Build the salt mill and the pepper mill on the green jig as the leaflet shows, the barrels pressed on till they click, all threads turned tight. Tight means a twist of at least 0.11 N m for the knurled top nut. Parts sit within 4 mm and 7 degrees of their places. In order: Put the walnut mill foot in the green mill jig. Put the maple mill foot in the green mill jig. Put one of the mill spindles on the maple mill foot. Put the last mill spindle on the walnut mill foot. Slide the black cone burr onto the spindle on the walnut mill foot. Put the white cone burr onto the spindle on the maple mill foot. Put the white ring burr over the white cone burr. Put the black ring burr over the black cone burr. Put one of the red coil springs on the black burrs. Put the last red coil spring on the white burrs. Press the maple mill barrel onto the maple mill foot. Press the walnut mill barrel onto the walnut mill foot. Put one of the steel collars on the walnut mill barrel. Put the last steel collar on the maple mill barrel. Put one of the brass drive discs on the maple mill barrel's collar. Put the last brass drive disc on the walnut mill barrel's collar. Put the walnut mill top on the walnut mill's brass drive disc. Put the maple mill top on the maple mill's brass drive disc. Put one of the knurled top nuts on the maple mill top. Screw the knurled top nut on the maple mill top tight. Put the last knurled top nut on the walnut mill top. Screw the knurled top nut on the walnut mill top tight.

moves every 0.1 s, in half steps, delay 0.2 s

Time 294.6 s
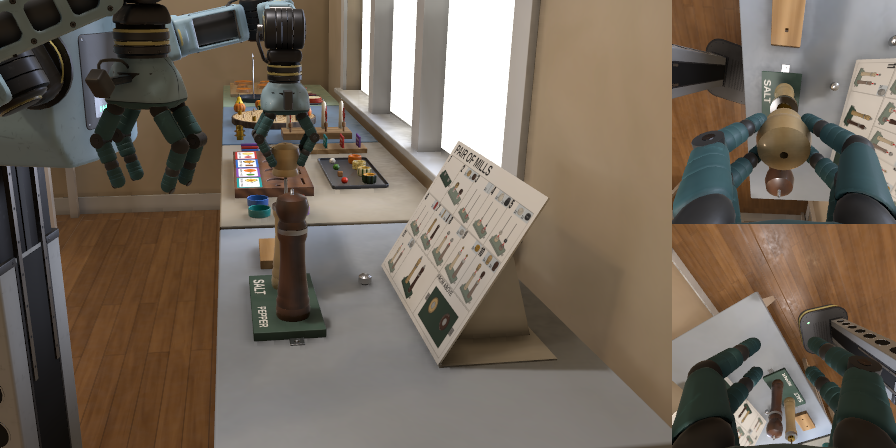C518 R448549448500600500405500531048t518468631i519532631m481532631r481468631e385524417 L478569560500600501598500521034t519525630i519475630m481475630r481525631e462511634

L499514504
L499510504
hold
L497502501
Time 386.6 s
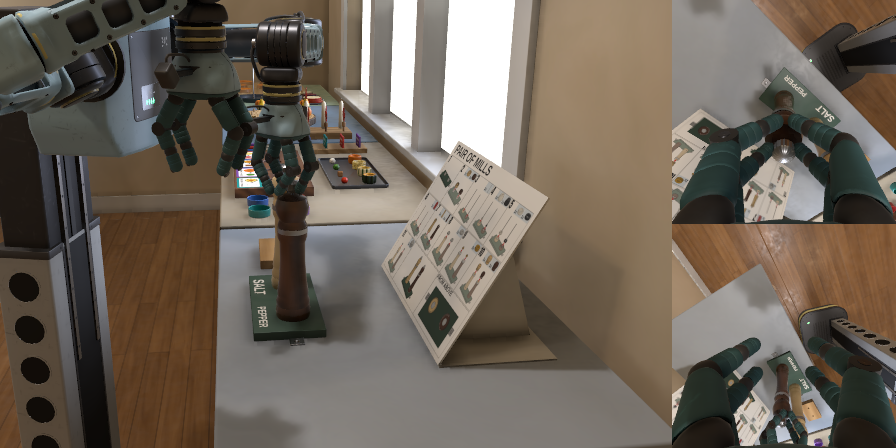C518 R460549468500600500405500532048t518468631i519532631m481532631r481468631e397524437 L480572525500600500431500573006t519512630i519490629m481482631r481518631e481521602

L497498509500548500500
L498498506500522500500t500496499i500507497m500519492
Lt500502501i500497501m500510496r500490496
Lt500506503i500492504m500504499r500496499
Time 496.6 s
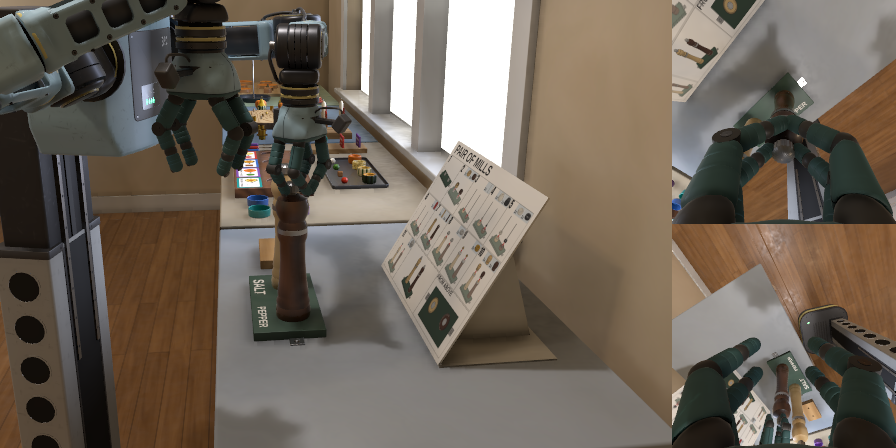C518 R461549467500600500405500532048t518468631i519532631m481532631r481468631e397523437 L487573525500600501440501420000t519508626i519498624m481483630r481516630e481520601

Lt500508503i500488504m500502499r500498499
L499500504i500489504m500502499r500498499
Lt500504502i500493503
Li500498501m500503499
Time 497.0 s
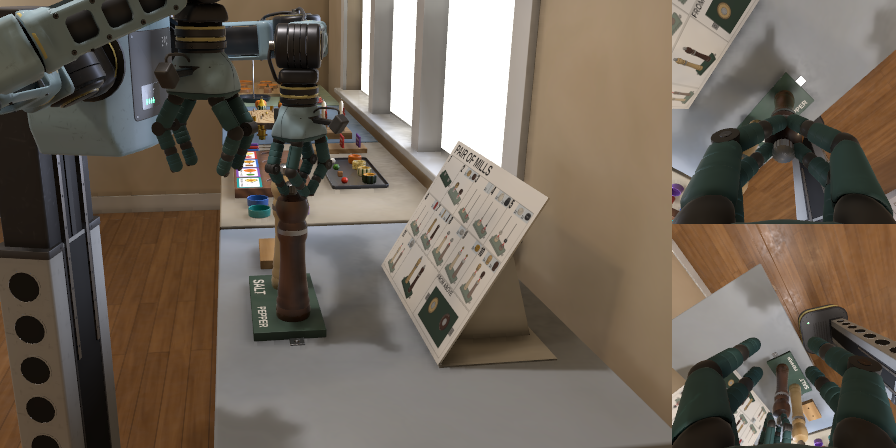C518 R460549468500600500405500532048t518468631i519532631m481532631r481468631e397523437 L487573525500600501439501421001t519511628i519494626m481482631r481517631e481519601

Lt500492497i500511496m500514495r500487495
Lt500487494i500519491m500521491r500479491
Lt500493497i500511495m500516494r500485494
Lt500508502i500492502m500504498r500497498
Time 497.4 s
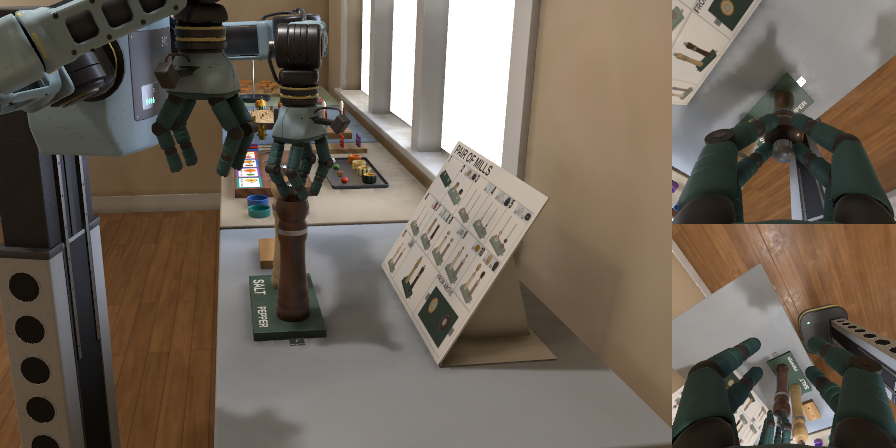C518 R460549467500600500405500532048t518468631i519532631m481532631r481468631e397523437 L487573525500600501440501420003t519511629i519492628m481482630r481517630e481520601

Lt500516504i500480505m500495501r500506501
Lt500515503i500480505m500493501r500508501
Lm500493501r500508501
Lm500496501r500504501
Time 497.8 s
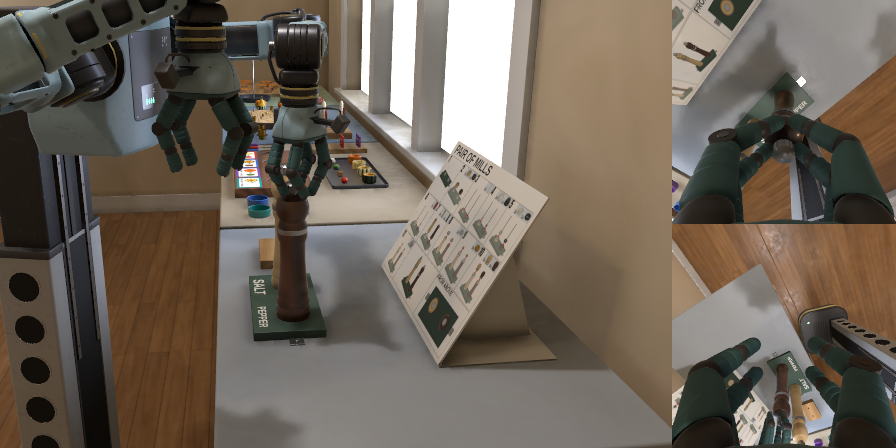C518 R460549468500600500405500532048t518468631i519532631m481532631r481468631e397523437 L487573525500600501440501420010t519515629i519489628m481481630r481518630e481520601

Lm500499500
Lt500500501i500500501
L499498504500494500500r500499500
L500498506500486500500t500499500i500501500
L500498506500478500500
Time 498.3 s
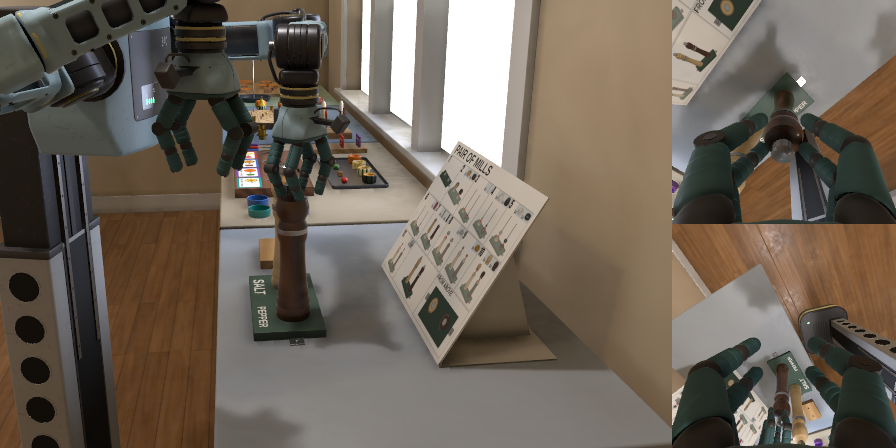C518 R460549468500600500405500532048t518468631i519533631m481532631r481468631e397523437 L487573525500600501440501420033t519525631i519475631m481476631r481525631e481520601

L500498506498476499500
L500498506498474499500
L500498506500474500500
L500498506500474500500
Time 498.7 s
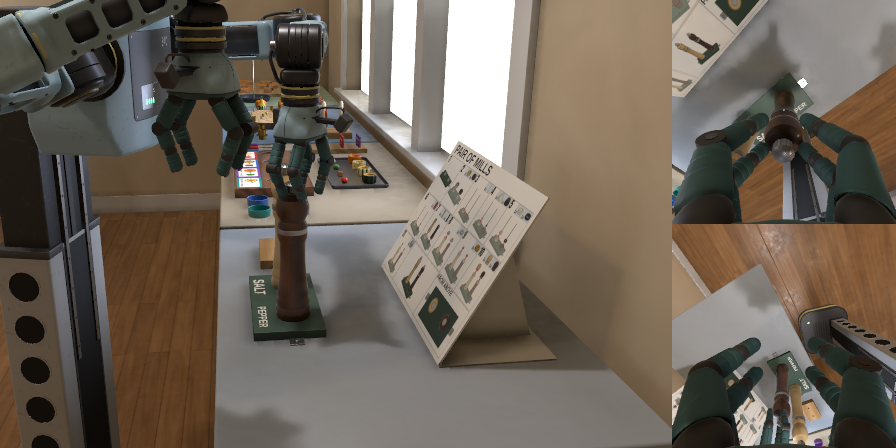C518 R460549468500600500405500532048t518468631i519532631m481532631r481468631e397523437 L487573525500600501448501414031t519524631i519476631m481476631r481524631e481519601

L498498506500476500500
L498498506501482498500
hold
hold
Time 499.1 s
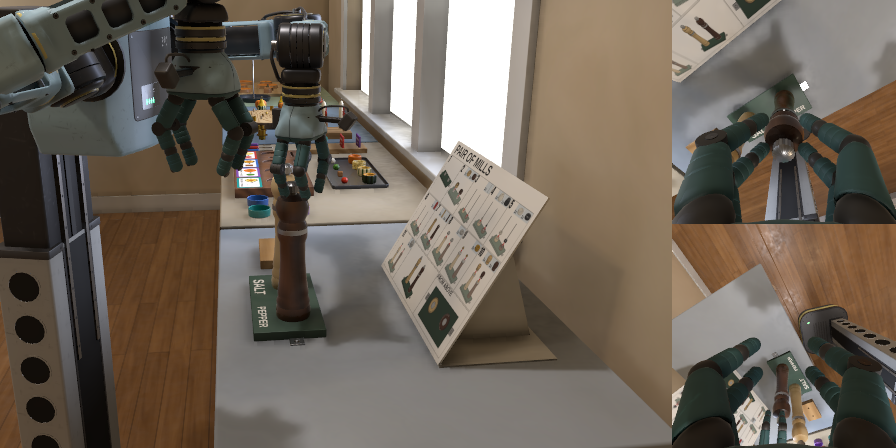C518 R460549468500600500405500532048t518468631i519532631m481532631r481468631e397523437 L487573526500600501461501408031t519524631i519477631m481476631r481524631e481519602

L499500504500498500500
hold
hold
hold
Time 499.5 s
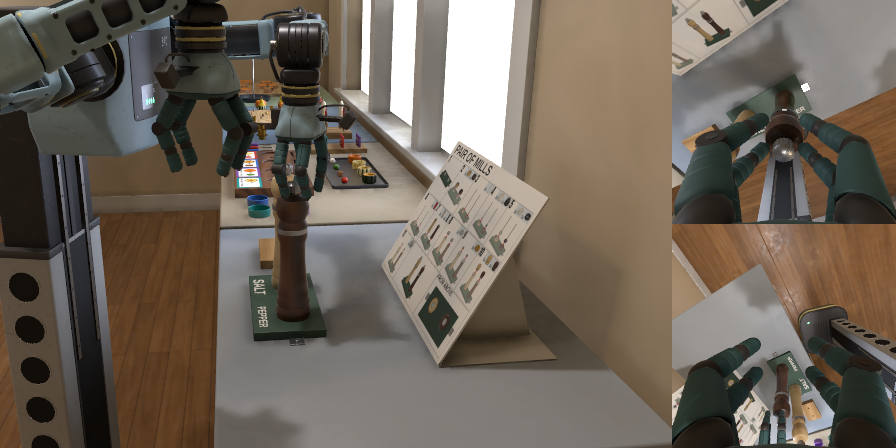C518 R460549467500600500405500532048t518468631i519533631m481532631r481468631e397523437 L487573526501600501466501406031t519524631i519477631m481476631r481524631e481519602

L497498501t500496500i500505500m500504500r500495500
Lt500495500i500504500m500505500r500495499
Lt500491498i500514496m500514496r500485496
Lt500495500i500505500m500505500r500495500
Lt500496501i500504501m500499501r500501501
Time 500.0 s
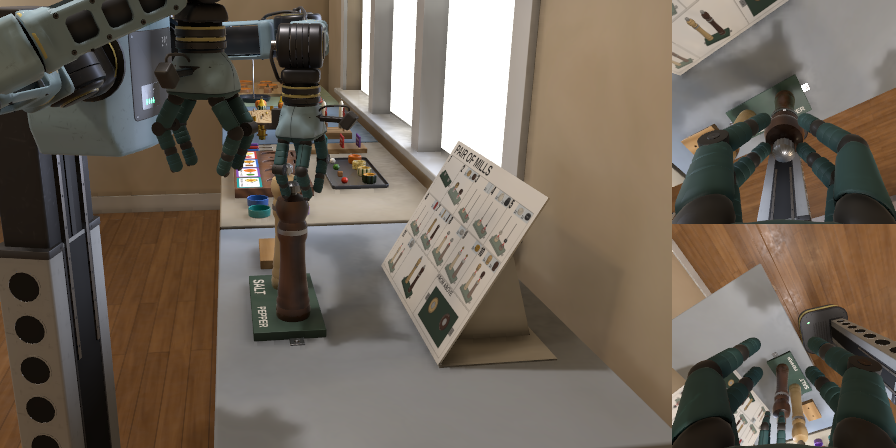C518 R460549468500600500405500532048t518468631i519532631m481532631r481468631e397523437 L487573526500600501466501406025t519521631i519479631m481479631r481521631e481519602

Lt500498501i500501501
Lt500496498i500507497m500510497r500490496
Lt500487493i500521489m500524489r500475489
Lt500480489i500530481m500535480r500465480
